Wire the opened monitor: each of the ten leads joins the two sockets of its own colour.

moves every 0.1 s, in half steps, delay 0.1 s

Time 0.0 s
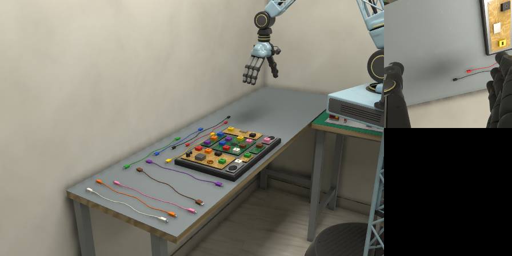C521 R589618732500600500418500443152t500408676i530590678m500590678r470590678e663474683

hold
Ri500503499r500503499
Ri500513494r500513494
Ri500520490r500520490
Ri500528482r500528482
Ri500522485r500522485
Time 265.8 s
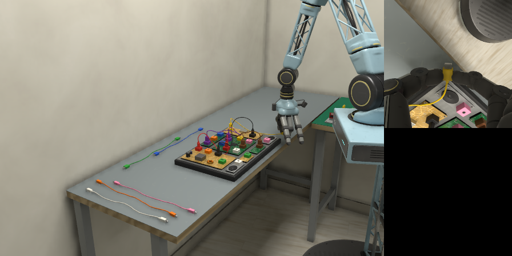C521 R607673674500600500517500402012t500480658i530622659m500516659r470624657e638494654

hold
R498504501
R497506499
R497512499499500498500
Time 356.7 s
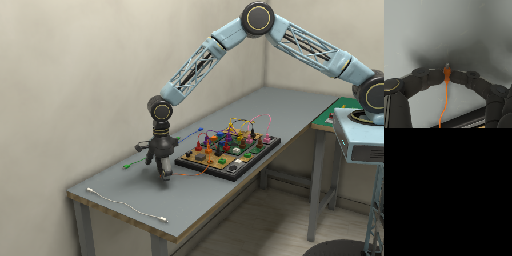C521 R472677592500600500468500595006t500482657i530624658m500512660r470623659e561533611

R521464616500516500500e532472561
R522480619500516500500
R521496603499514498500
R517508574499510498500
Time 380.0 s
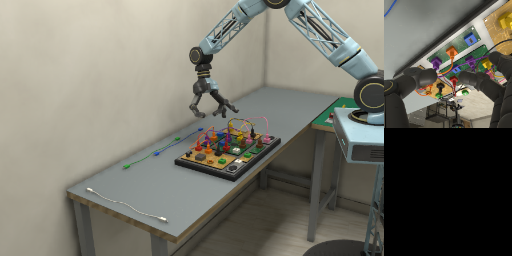C521 R519649675511596475597495524033t500471658i530578678m500527660r470622659e585513635

hold
hold
R500484500t500502500i500535487m500498500r500503497
R499466498501498502500t500505500i500546479m500494500
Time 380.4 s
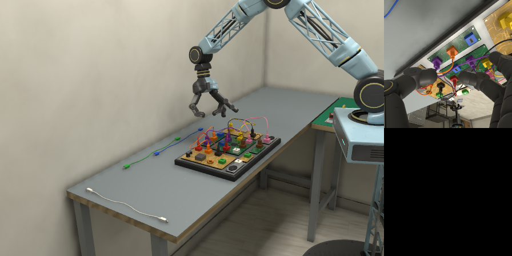C521 R519648675511596474597495524033t500471658i530579678m500527660r470622659e585513635

R494448496500490500500t500503498i500540480m500491500
R484440491499480498500t500497497m500495500r500503497
R466448482499460498500m500495500
R453462474497442499500t500497501m500496500
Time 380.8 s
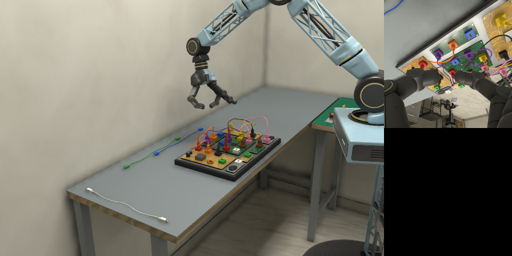C521 R516636673515596477592495540025t500472657i530625657m500520660r470621660e587510632

R438486466497426497500t500504501
R430508463498414494500t500508500m500498500
R426522458500408494500e442556486
R431526458500408494500t500506500
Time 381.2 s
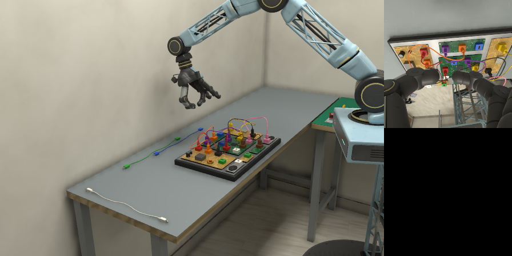C521 R504635667528595486560494580018t500475658i530625657m500517660r470621661e580516630

R437528458501410496500t500504500
R443532456501410496500t500499500m500499500
R451534451503410497500t500503498i500498502m500493497r500502498
R457534454503408497500t500501500i500499500m500501500r500504496
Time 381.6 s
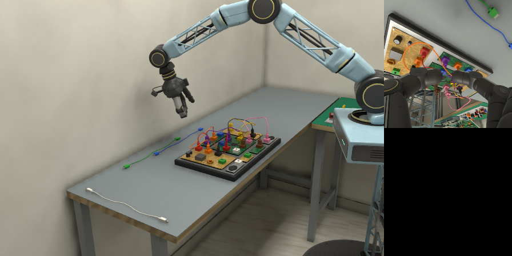C521 R490642657533594510488493599013t500479658i530625657m500515660r470620661e568527623

R464534455505408496500t500503499m500497499r500504496
R464534457506410498500t500501501i500502498m500503502e497490467
R467534459506410498500m500502501e505484473
R467532460504408501500
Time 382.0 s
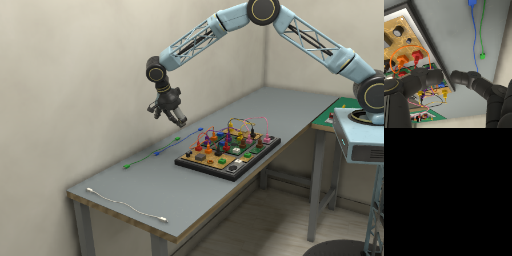C521 R483649650524592530435492575010t500481658i530621661m500514660r470620661e566527617

R465534461504408501500
R460532463505408502500
R446532466505408502500
R433532464505410502500e501502508
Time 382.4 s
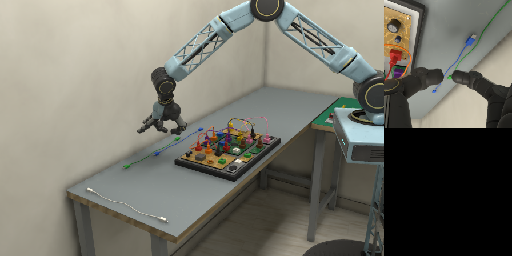C521 R472656641495591541401491509012t500481658i530623659m500516660r470619662e568523612

R417534463503410503500
R407534464504410505500
R402532466502412506500
R401532464502418506500
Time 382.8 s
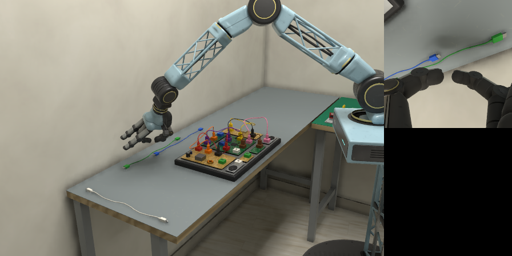C521 R452663632470590532416491446012t500481658i530623659m500516660r470619662e564530618

R405528471500426506500
R412526471500434506500
R415524474498438507500e483582580
R420528477498444505500e482594578
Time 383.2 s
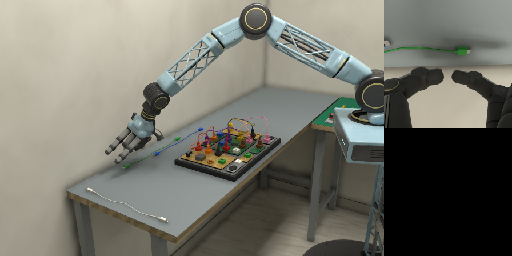C521 R435668626457589516449490415012t500481658i530623659m500516660r470619662e561540627

R431530484498452505500e482596565
R453524487498468505500e487570543
R477518493498484505500
R491508499
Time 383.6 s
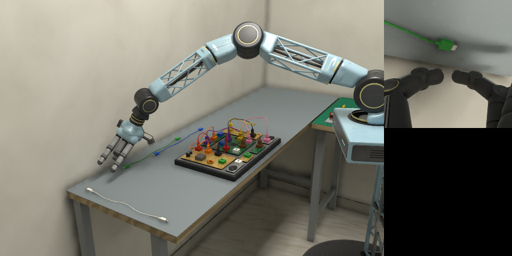C521 R422674621453588501477489403012t500481658i530623659m500516660r470619662e556559639

R498504501499498503500
hold
hold
hold
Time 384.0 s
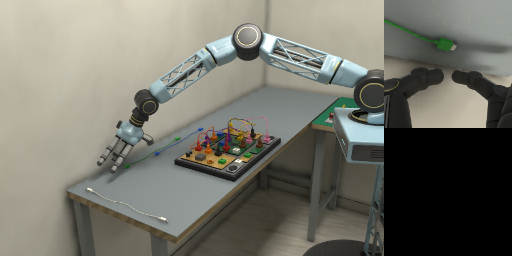C521 R422674621452587500479488403012t500481658i530623659m500516660r470619662e556560641

hold
R501504502
R501510502
R501520502
R501524502
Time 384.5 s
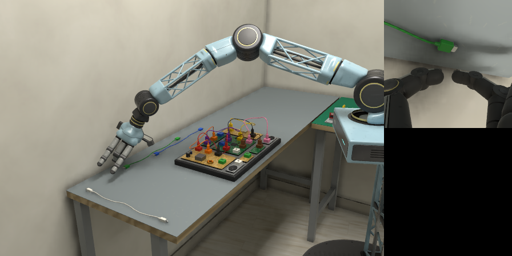C521 R422676621451587500478488403012t500481658i530623659m500516660r470619662e556561641

R503528501499502498500
R506526500
R512520498
R520512495
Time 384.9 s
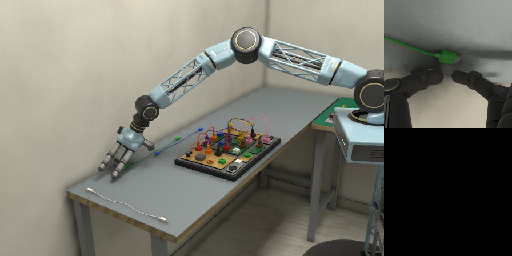C521 R423682622452588500477488403012t500481658i530623659m500516660r470619662e555564640

R525504492
R530502490
R534498488
R536500488
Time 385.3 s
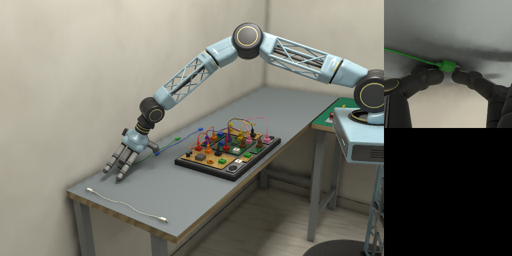C521 R429683620452588500477488403012t500481658i530623659m500516660r470619662e557558639

R537500490
R536500488
R537500490500500500500
R534500488
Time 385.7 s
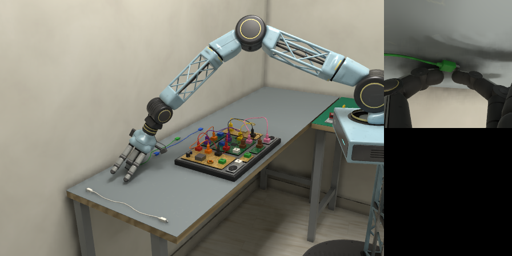C521 R436683618452588500477488403012t500481658i530623659m500516660r470619662e559552638

R535500490e511474494
R535500490e511476494
R533500491e510476492
R528500490e506478487
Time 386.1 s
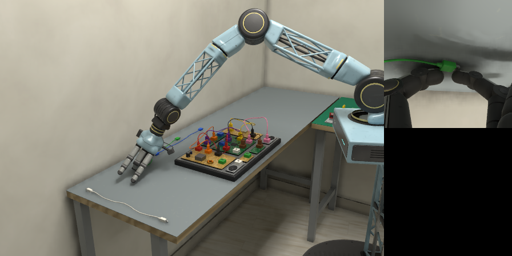C521 R443682616452587500477488403012t500481658i530623659m500516660r470619662e561545635

R519500493e504484488
R511500496e502490493
Re501496497
R502500499
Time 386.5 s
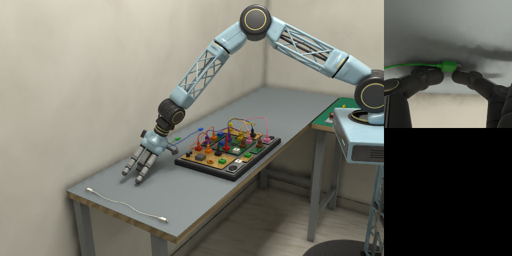C521 R447682614452588500478488403012t500481658i530623659m500516660r470619662e562541633

hold
hold
R498494501t500499500m500502500
R496486501t500495500m500505500
R496472501499508498500t500492500m500508500
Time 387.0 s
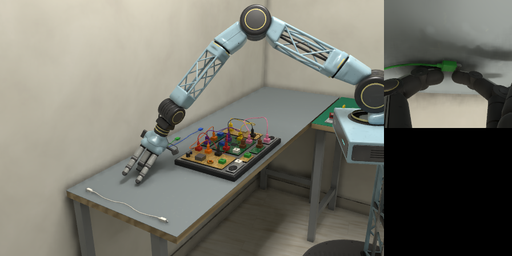C521 R447682614452588500477488403013t500481658i530623659m500517660r470619662e562541633

R498462501498518494500
R501458497497536491500
R506462500497554484500
R512472498493572479500
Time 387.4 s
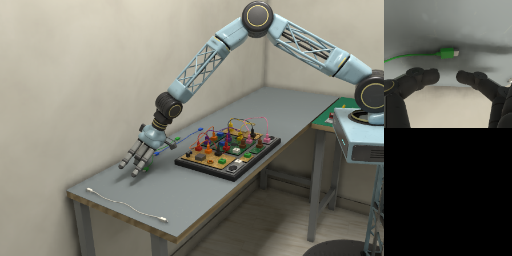C521 R447674615457590507459488410027t500474658i530623659m500524660r470619662e563537627

R519482500490582478500
R525494504487586479500
R527498504483588481500
R524502502480588484500e482530496
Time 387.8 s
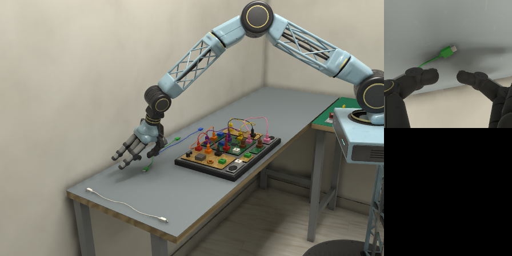C521 R452671615479596519414491449028t500473658i530623659m500524660r470619662e559539618

R518506502478586486500
R506512500477582489500
R494516496477578493500
R487524494480564498500
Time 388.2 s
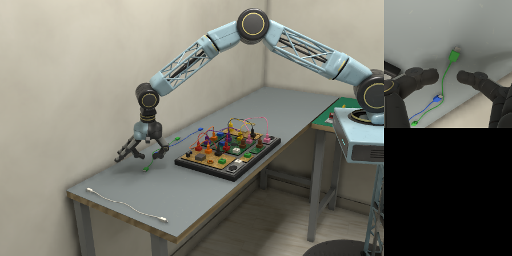C521 R455672615497599511400496503028t500473658i530623659m500525660r470619662e556544619

R486526496485548501500
R490522497490528501500
R496516499494512502500
R500508500498504501500
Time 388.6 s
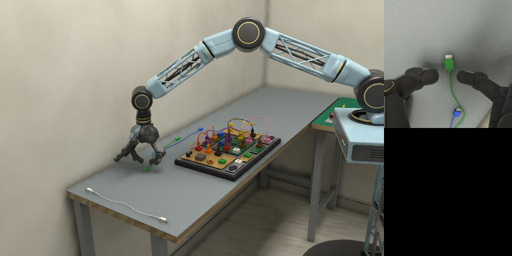C521 R452677614500600501408500540028t500473658i530623659m500525660r470619662e553551621

hold
hold
hold
R497506499500492500500
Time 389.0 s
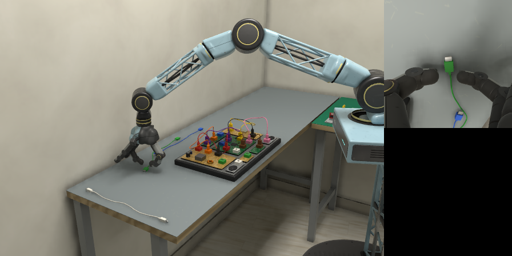C521 R452678614500600500409500542028t500473658i530623659m500525660r470619662e553552621

R495514498500486500500
R495522498500482500500
R495524498500484500500
R497520499500490500500
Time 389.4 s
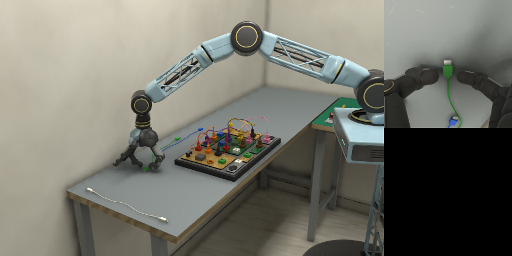C521 R451682614500600500405500532028t500473658i530623659m500525660r470619662e552554621

R499512498
hold
Rr500502498
Rr500505495
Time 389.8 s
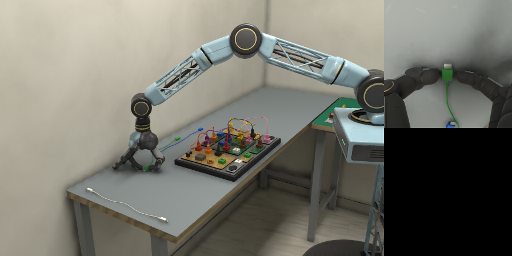C521 R451684613500600500404500530028t500473658i530623659m500525660r470619662e551557621

Rr500503497
Rr500504496
R500502500r500505496
R500504500r500506495
hold
Rr500505495
Rr500502498
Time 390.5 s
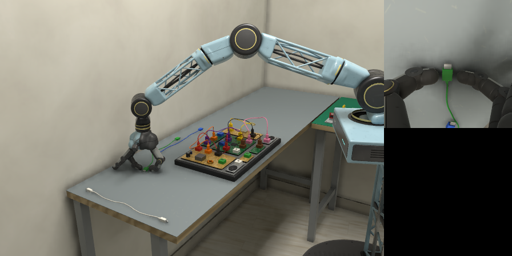C521 R451684613500600500404500530028t500473658i530623659m500525660r470624658e551557621

hold
Rt500502500i500502498m500498500
R500502500t500505500m500495500r500502498
hold
Rm500495500
Rt500503500m500495500
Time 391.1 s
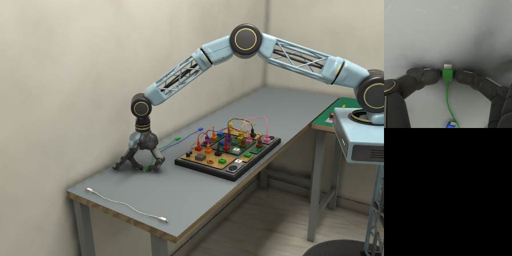C521 R451684613500600500404500530022t500476658i530622659m500521660r470622659e551557621

Rt500503500m500495500
Rt500503500m500495500
Rt500504500m500495500
Rt500500499m500499500
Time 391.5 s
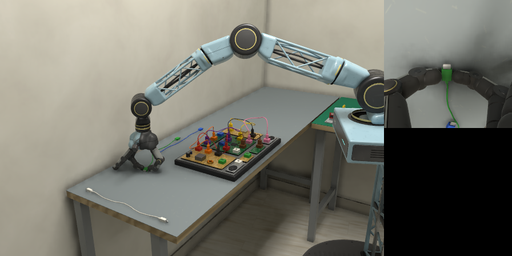C521 R451684613500600500404500530014t500478658i530622659m500516660r470622659e551557621

Rt500501499i500501499m500497498r500501499
R500500500t500502498i500496503m500495497r500496504
Ri500492506r500492506
Rt500504499i500491507m500494498r500491507
Ri500493505r500492506
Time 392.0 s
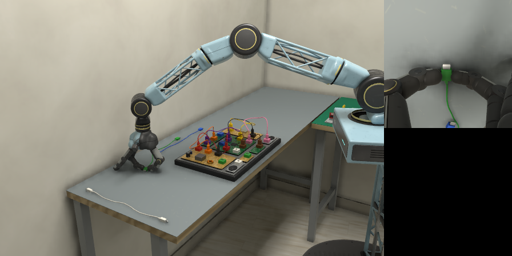C521 R451684613500600500405500530013t500478657i530617663m500515660r470619662e551557621

R503504501i500494504r500492506
Ri500504497r500504497
Ri500503498r500504497
Ri500504497
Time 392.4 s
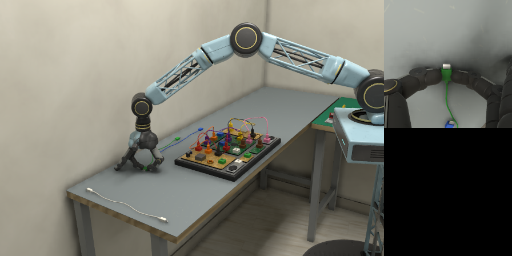C521 R451683613498600500404498530012t500479658i530614666m500514660r470615665e552556621

Ri500504497r500503497
Ri500504497r500502498
hold
Ri500504497r500502499
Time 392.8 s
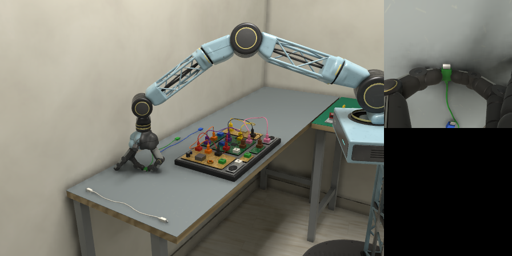C521 R451684613499600500404499530012t500479658i530618663m500514660r470617664e552556621

hold
hold
Rr500503497
Ri500501499r500504497
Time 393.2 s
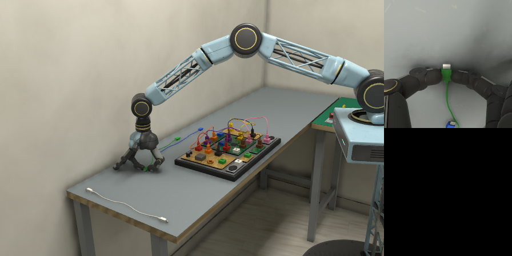C521 R451684613500600500404500530012t500479658i530620661m500514660r470619662e551556621

hold
Rr500503498
R500498500i500503498r500504497
R500494500i500503497
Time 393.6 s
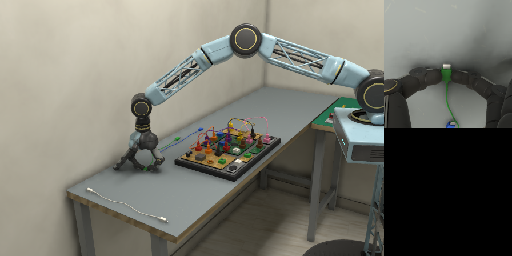C521 R451684613500600500405500530012t500479658i530619662m500514660r470623658e551556621

R502486499500502500500r500502498
R512472504500512500500i500501499
R522458509500524500500i500497503
R539450516500542500500
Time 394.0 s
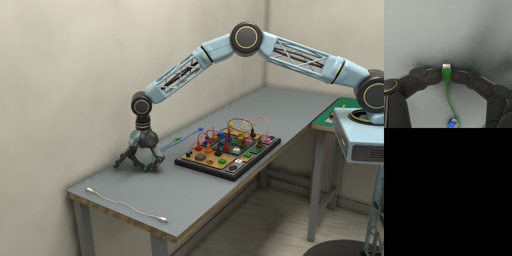C521 R452681614500600500406500533012t500479658i530622659m500514660r470625656e552554621

R551452520500560500500
R561462523500574500500
R563474525499580498500
R562488525499580498500
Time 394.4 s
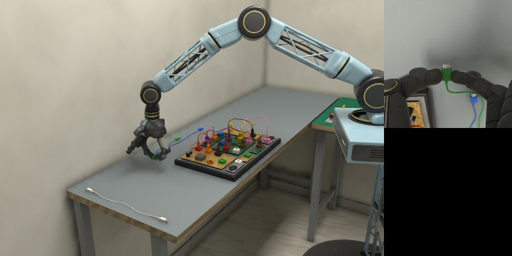C521 R464671618499600500432499574012t500479658i530618663m500514660r470626656e561535619

R559498524499574498500
R549506519499558498500e516472492
R537512515499542498500e510484499
R522516509500524500500
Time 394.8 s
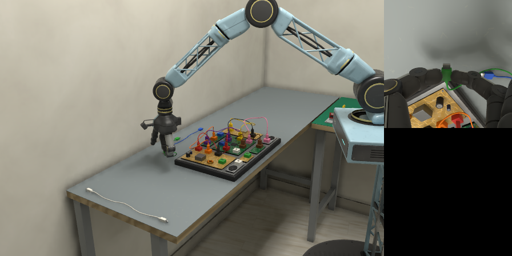C521 R475671623500600500475500597012t500479658i530618663m500514660r470626656e565528617

R510514503500508500500
hold
hold
R500500500
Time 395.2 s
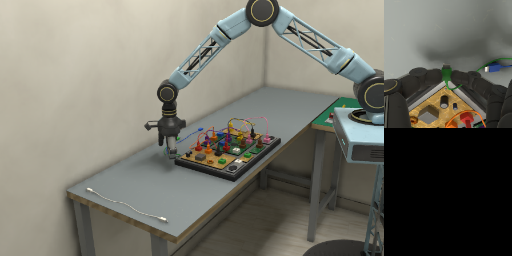C521 R477673624500600500482500598012t500479658i530618663m500514660r470626656e565528617

hold
hold
R502502499
R503506501500502500500
R504514501501502502500
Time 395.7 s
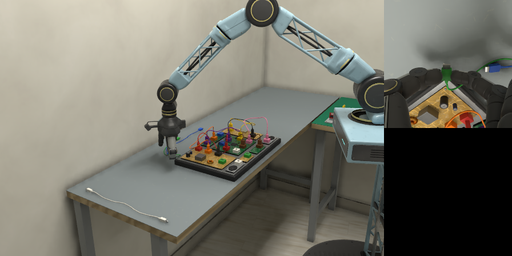C521 R477674624500600500482500598012t500479658i530618663m500514660r470626656e565529617

R505520502502500506500
R504520501500500513500
R504518501501500521500
R503516501502502529500
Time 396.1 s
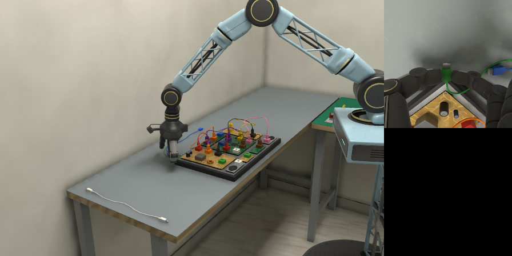C521 R478678624492600501483498598012t500479658i530618663m500514660r470626656e566527617

R503516501502502535500
R503516501499502534500
R503514501500502532500
R502508499500500523500
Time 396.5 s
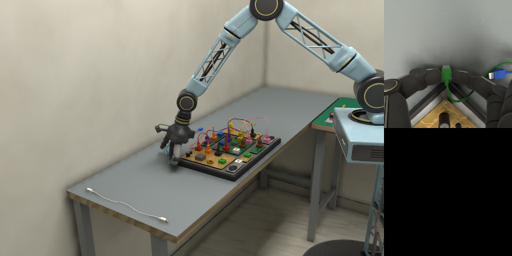C521 R477681624468595501485494599012t500479658i530618663m500514660r470626656e570523618

R504506499501500515500
hold
hold
hold
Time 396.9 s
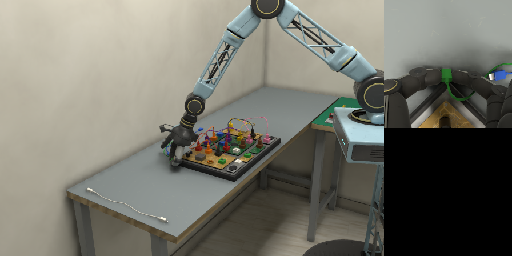C521 R478681624462593501485493599012t500479658i530618663m500514660r470626656e570522618

hold
R500502500499500503500t500509496i500505496m500487493r500496504
R500500500t500517490i500501499m500475483r500493506
R496496501499500498500t500524485i500497502m500466473r500493506
R489490499498500494500t500523486i500493506m500466474r500492506
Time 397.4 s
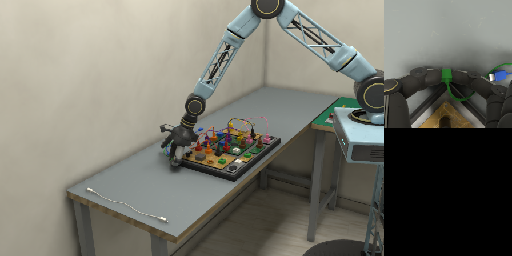C521 R477681624461592501486493599011t500480657i530620661m500514660r470623659e570522619

R478482497499498485500i500493505m500466475r500492506
R469474496499498473500i500496503r500492506
R465470491500498464500i500497502r500492505
R468472492499498460500i500496503r500492505
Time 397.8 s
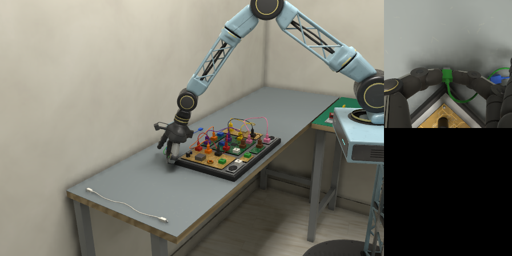C521 R473677624475597500484496599010t500481657i530611668m500514660r470612667e567525617

R474476492498500465500i500498502r500492505e466548493
R482482496498500471500i500498501r500492505e472544497
R490490497500500483500r500492505e480528496
hold
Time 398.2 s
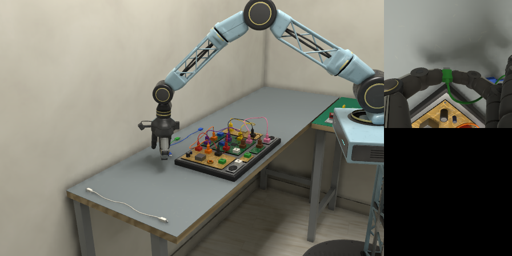C521 R469673622497600499483500599010t500481657i530607671m500514660r470604672e562532616

hold
hold
Rt500523485i500509494m500465474r500505497
Rr500517489
Rr500520487
